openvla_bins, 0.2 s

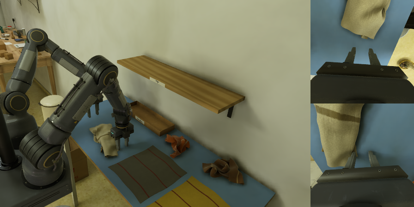R -170 220 1187, -6 88 48, 75 -28 60, 39. L -359 60 1321, -5 88 48, -75 28 -60, 40. Base. Camera 784, 6 -88 -48

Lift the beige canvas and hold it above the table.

132 127 130 128 128 128 90 128 128 128 128 128 128 92 128 128 128
